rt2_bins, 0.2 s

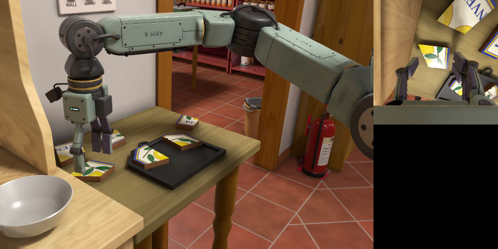R 712 247 48, 0 0 -100, 44 -90 0, 77. Base. Camera 152 593 409, 60 -69 -41, -74 -67 4

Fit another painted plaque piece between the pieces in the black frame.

0 128 128 124 128 128 128 91 128 128 128
